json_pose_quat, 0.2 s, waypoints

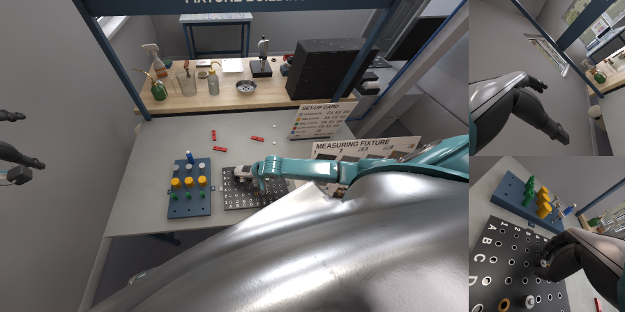R 347 -217 48, 6 -2 -100, 80 59 3, 26, tips 15 26 125, 24 67 125, 6 67 126. L 499 264 447, 56 0 -83, -83 0 -56, 96, tips 15 12 123, 23 -106 124, 6 -106 125. Base. Head -28 56. Camera 80 -34 721, 50 -27 -83, -48 -88 0
{"right": {"position": [0.347, -0.217, 0.048], "rotation": [0.030, 0.451, 0.892, 0.003], "gripper": 0.026, "thumb": [0.015, 0.026, 0.125], "index": [0.024, 0.067, 0.125], "middle": [0.006, 0.067, 0.126]}, "left": {"position": [0.499, 0.264, 0.447], "rotation": [0.209, -0.676, 0.675, -0.208], "gripper": 0.096, "thumb": [0.015, 0.012, 0.123], "index": [0.023, -0.106, 0.124], "middle": [0.006, -0.106, 0.125]}, "base": [0.000, 0.000, 0.000], "head": [-0.497, 0.971]}

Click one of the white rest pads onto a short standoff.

{"right": {"position": [0.352, -0.220, 0.077], "rotation": [0.034, 0.459, 0.888, 0.007], "middle": [0.006, 0.067, 0.125]}}
